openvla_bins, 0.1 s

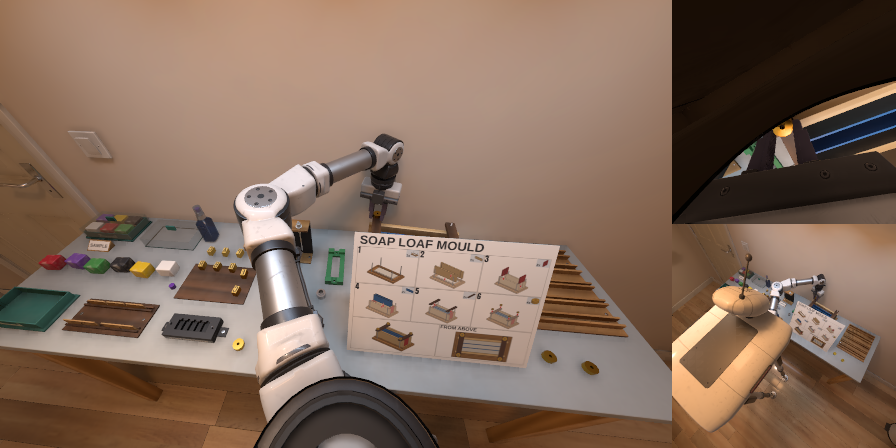R 131 -28 757, 0 73 68, 94 24 -25, 24. Base. Camera 1487, 0 -73 -68

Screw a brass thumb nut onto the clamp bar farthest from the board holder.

129 128 128 128 134 133 90 128 128 128
